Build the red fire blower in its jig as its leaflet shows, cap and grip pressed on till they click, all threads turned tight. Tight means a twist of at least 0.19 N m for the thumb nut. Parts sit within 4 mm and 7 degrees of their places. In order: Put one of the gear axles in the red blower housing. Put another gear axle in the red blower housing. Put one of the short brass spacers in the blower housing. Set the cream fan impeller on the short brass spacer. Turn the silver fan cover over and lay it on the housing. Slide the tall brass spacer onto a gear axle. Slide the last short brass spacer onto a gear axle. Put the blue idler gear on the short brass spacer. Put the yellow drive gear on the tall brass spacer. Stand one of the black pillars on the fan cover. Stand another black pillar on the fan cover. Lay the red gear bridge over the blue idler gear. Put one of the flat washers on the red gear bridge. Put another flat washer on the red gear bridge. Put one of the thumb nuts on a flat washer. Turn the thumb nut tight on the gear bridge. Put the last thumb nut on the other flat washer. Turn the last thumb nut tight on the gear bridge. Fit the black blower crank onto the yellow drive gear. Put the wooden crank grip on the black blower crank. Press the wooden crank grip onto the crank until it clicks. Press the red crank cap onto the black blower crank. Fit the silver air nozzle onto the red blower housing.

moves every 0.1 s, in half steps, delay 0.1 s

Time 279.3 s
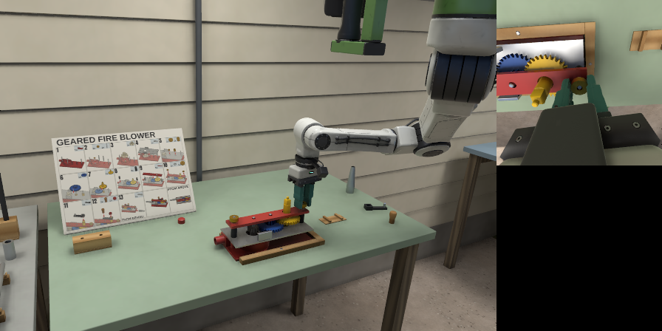C520 R549633520500600500593500537026e634578513

R498500499500612500500
R498500499500612500500e491538468
R498500499502614501500e498510489
R500500500500614500500e495516484
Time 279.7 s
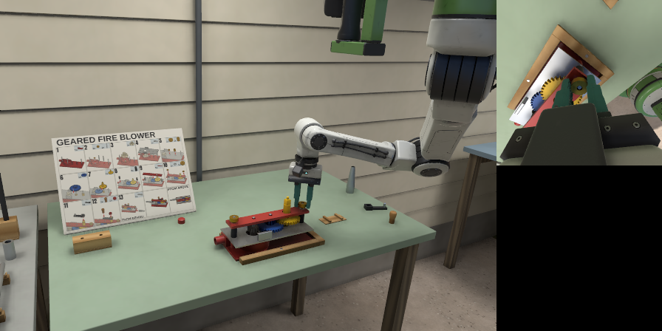C520 R549633520500600500590500457026e632586507

R500500500500612500500
R500500500500612500500e477558445
R498500499500606500500
R500500500500568500500
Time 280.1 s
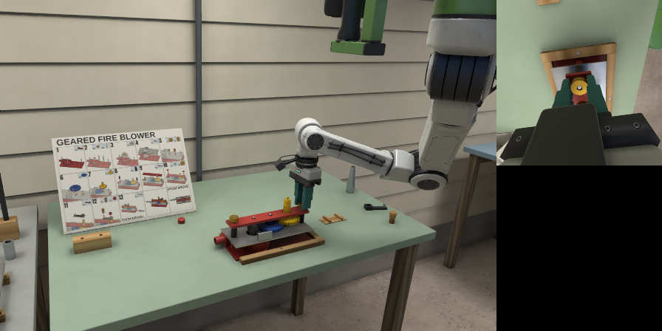C520 R549633520500600500526500403026e628596497

R500500500500526500500e494510488
hold
hold
R500500500500500500510
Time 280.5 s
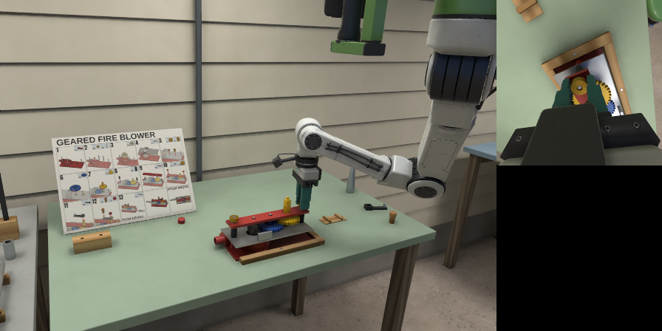C520 R549633520500600500521500402026e627597495

R500500500500500500508
hold
hold
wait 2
R500500500500494500500
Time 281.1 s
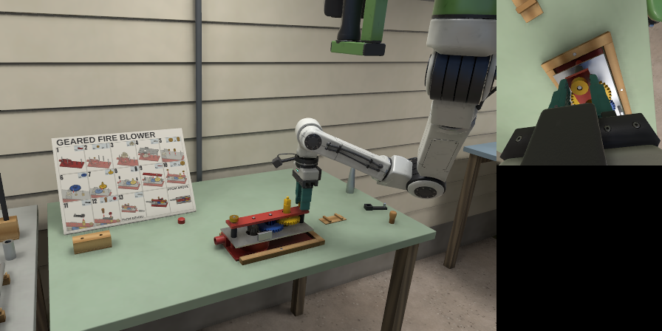C520 R549633520500600500521500402034e627597495

R500500500500458500500
R500498500502418501500e526458545
R500498500502396501500
R501498498500392500500e525440557
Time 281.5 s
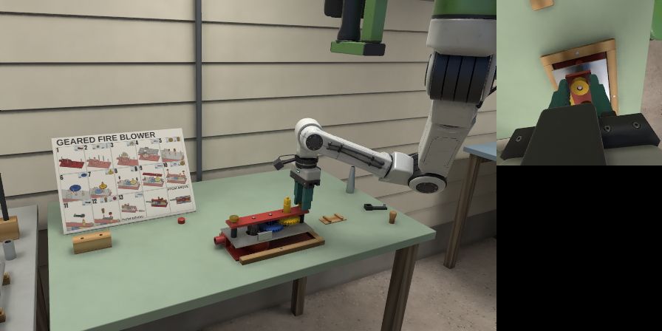C520 R549633520500600501557501418034e631590503

R500500497497394500500
R500500500499394502500e516438552
R500500500500394500500
R500498500500394500500
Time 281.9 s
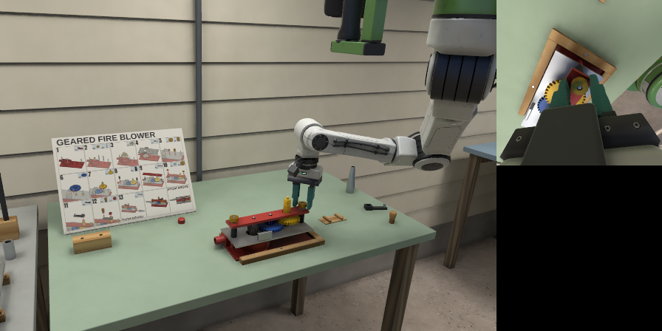C520 R549634520500600500598500482034e634577514

R500498500500392500500e503438542
R500498500500392500500
R500498500500394500500
R500500500499394502500e493438535
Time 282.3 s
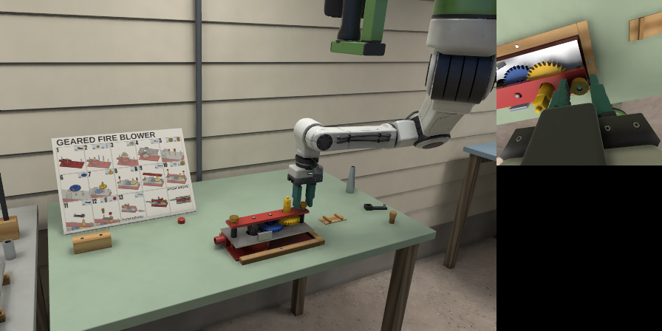C520 R549633520500600500583500556034e634565522

R500500500499394502500
R501498498500394500500
R501498498500394500500
R500498500500392500500
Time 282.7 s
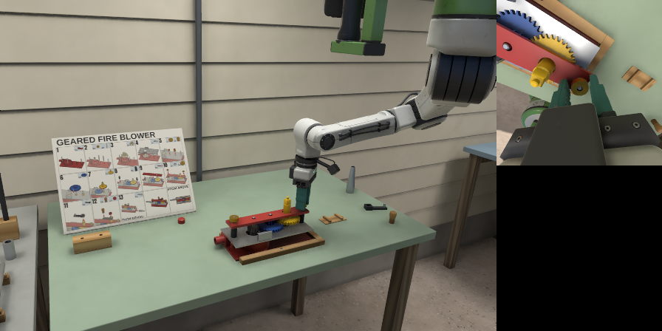C520 R549633520500600500521500598034e632553528

R500500500500392500500e476442525
R500500500500394500500
R500498500500394500500
R500498500500392500500
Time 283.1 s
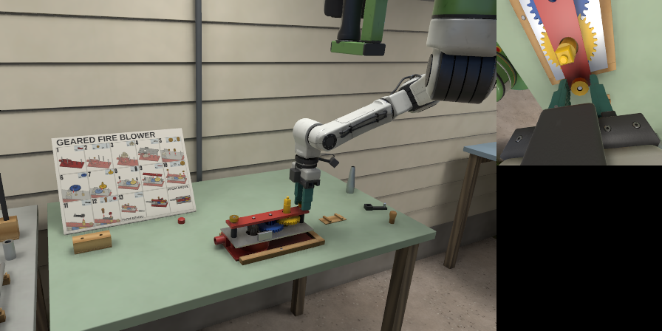C520 R549634520500600499438500579034e627541533

R500498500500392500500e471446515
R500500500500394500500
R500498500500394500500
R500500500500394500500e466450509
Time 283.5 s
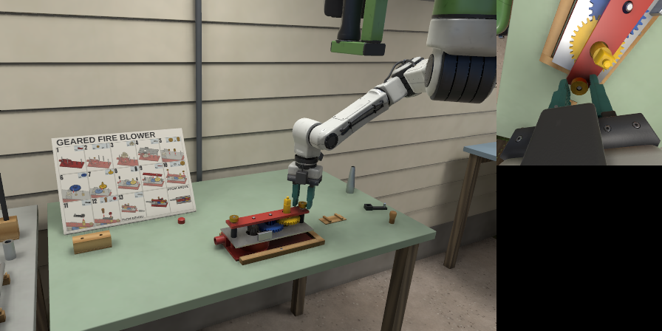C520 R548634520500600500402500522034e621531535

R500498500500392500500e472458507
R500498500499392502500e490480503
R501500498499394502500e500500500
R500498500500394500500e497494500
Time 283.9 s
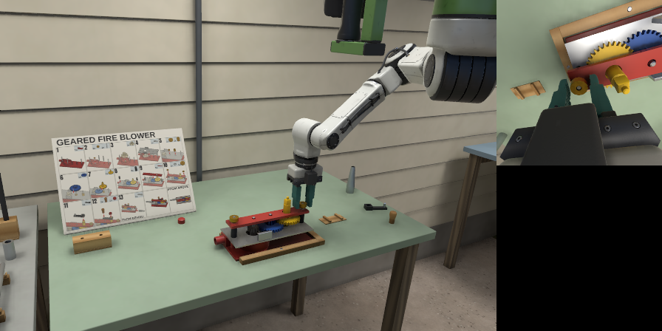C520 R549634520500600500415500447034e617526536

R500500500500394500500e500498500
R500502500500392500500e494494501
R500500500500392500500
R500498500502392501500
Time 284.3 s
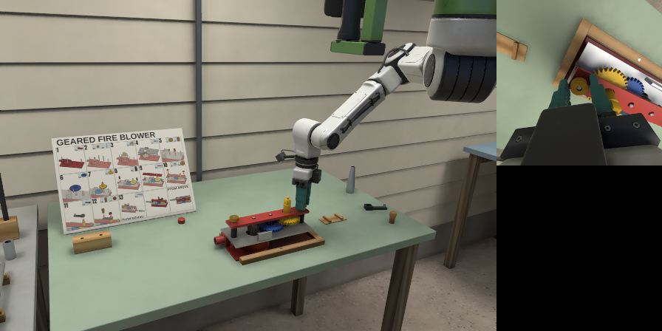C520 R549634520500600500476500403034e615523536

R500498500500394500500
R500498500500400500500
R500498500500436500500
hold
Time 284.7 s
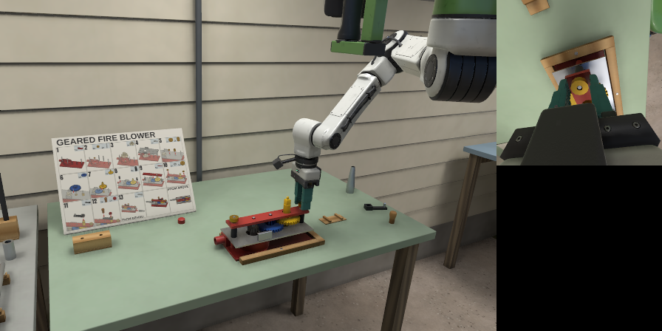C520 R548633520500600501547500412034e608515537

hold
R500500500500500500481
hold
hold
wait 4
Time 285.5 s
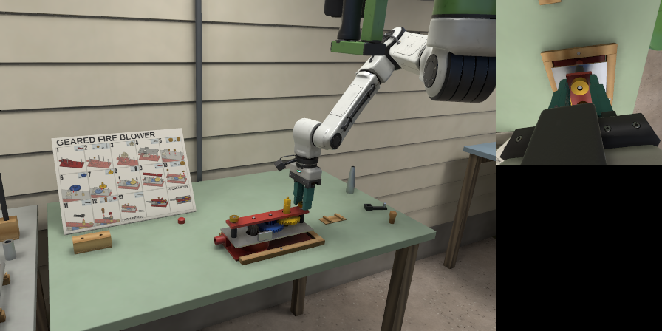C520 R549633520500600500551500414029e608515537

hold
hold
hold
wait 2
R500500500500544500500
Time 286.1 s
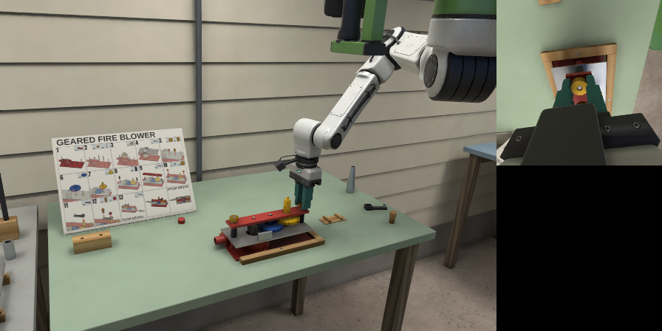C520 R549633520500600500551500414024e608515537

R500500500500588500500
R500500500500608500500
R500500500500608500500e534546498
R500500500500608500500
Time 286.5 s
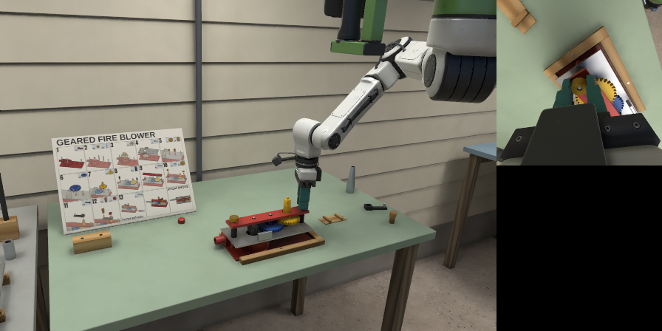C520 R549633520500600500484500401024e616524536

R500500500500608500500
R500500500500610500500
R500500500500610500500
R500500500500608500500
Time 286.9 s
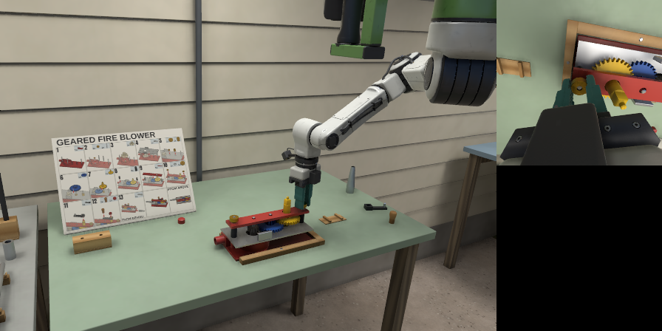C520 R549634520500600500413500451024e623534535

R500500500500608500500
R500500500500608500500e522546484
R500500500500608500500
R500500500500610500500
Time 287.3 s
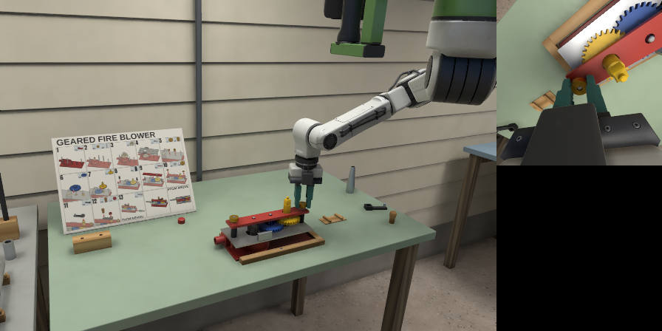C520 R549634520500600500404500526024e628544532

R500500500500610500500
R500500500500608500500
R500500500500608500500
R500500500500608500500e513554472
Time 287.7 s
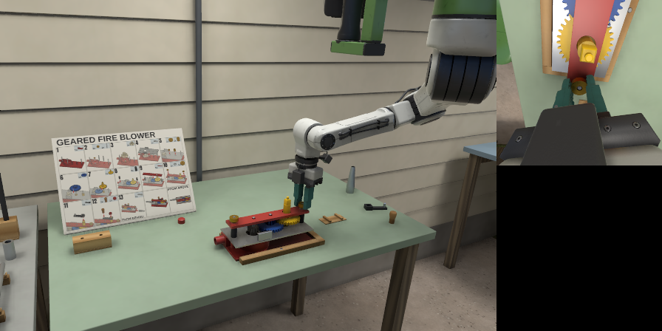C520 R549634520500600500443500582024e632557526

R500500500500608500500
R500500500500608500500
R500500500500610500500
R498500499500610500500e503558462
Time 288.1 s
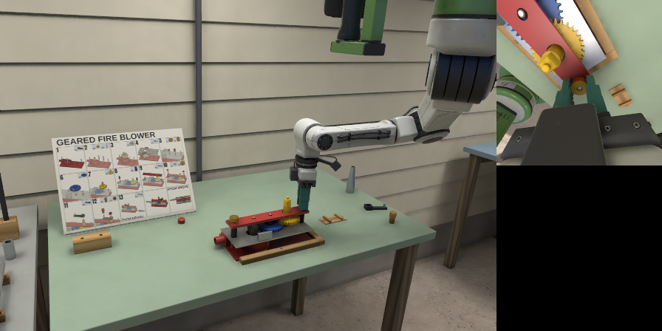C520 R549634520500600500518500598024e634569519

R500500500500608500500
R500500500500608500500
R500500500500608500500e492560454
R500500500500608500500e493534472
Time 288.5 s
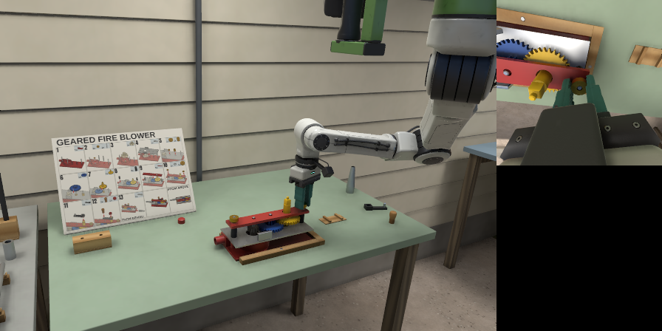C520 R549634520500600500582500557024e634582510

R500500500500608500500e497512490
R500500500500610500500e499506494
R500500500500610500500e500500500
R500500500500608500500e502498501
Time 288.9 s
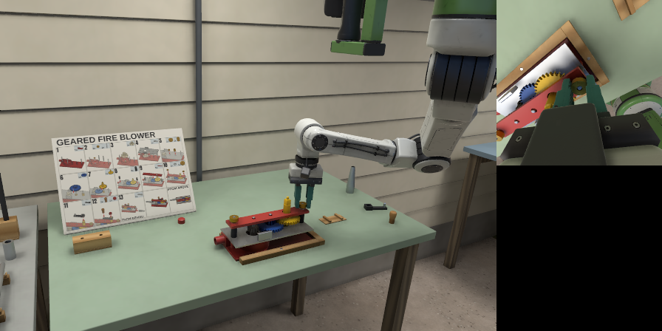C520 R549634520500600500596500472024e633584508

R500500500500608500500e500504497
R500500500500608500500e497518485
R500500500500608500500e488536466
R500500500500604500500
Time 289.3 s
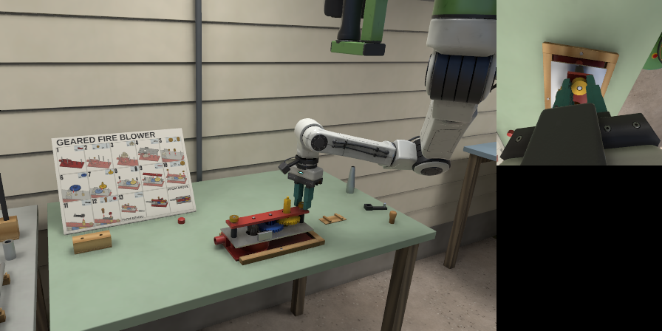C520 R549634520500600500549500413024e632587505

R500500500500596500500
R500500500500568500500
R500500500500530500500
hold
